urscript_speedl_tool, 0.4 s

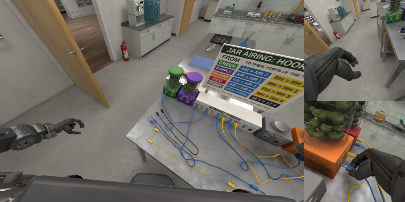R 786 604 115, 21 94 28, 81 0 -59, 9, tips 12 29 104, 20 50 105, 6 50 105, -9 36 47, -18 35 43. L -382 510 230, 37 93 0, 2 0 -100, 21, tips 12 -22 105, 20 -56 105, 6 -56 105, -8 -33 56, -18 -33 50. Base. Head 4 50. Camera 651, 0 77 64, 100 0 0

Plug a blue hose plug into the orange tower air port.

speedl(in_tool([0.000, 0.001, -0.001, 0.00, 0.00, 0.00]), a=5) # right
rq_move(255) # right
set_thumb([0.008, 0.016, -0.010]) # right
set_index([-0.003, -0.009, -0.004]) # right
set_middle([0.000, -0.010, -0.005]) # right
set_ring([0.000, 0.000, 0.000]) # right
set_little([0.000, 0.000, 0.000]) # right
speedl(in_tool([-0.001, 0.001, 0.000, 0.00, 0.00, 0.00]), a=5) # left
rq_move(188) # left
set_thumb([0.000, 0.000, 0.000]) # left
set_index([0.000, 0.000, 0.000]) # left
set_middle([0.000, 0.000, 0.000]) # left
set_ring([0.000, 0.000, 0.000]) # left
set_little([0.000, 0.000, 0.000]) # left
set_base([0.000, 0.000, 0.000])
set_head([0.00, 0.00])
